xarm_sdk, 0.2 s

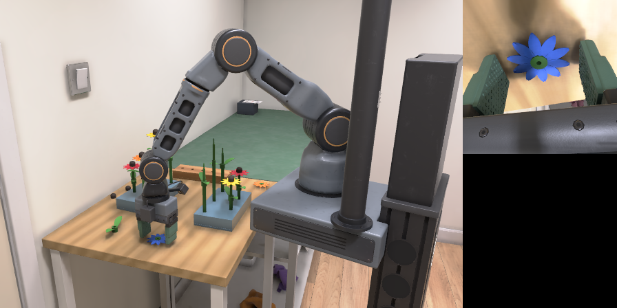R 397 294 23, 0 0 -100, -99 -14 0, 70. Base. Camera -246 964 544, 50 -81 -31, -85 -53 1
arm.set_servo_cartesian([396.9, 294.1, 22.6, 180.0, 0.1, -82.1])
arm.set_gripper_position(632)
base.move(0.0, 0.0, 0.0)

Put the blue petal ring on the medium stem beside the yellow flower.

arm.set_servo_cartesian([397.7, 293.5, 14.5, 180.1, 0.1, -82.2])
